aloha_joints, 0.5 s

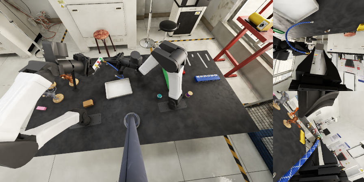R joints 40 23 131 -75 62 109, 357 99 200, 37 92 15, 17 -23 96, 11. L joints 18 -36 126 41 76 -17, 305 190 190, 63 -45 -63, 63 77 7, 21. Camera -98 -11 625, 45 -8 -89, -18 -98 0
[0.318, -0.627, 2.194, 0.710, 1.334, -0.293, 0.29, 0.694, 0.410, 2.290, -1.302, 1.082, 1.898, 0.14]

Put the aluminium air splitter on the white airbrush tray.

[0.318, -0.627, 2.194, 0.710, 1.334, -0.293, 0.15, 0.694, 0.410, 2.292, -1.302, 1.078, 1.895, 0.46]
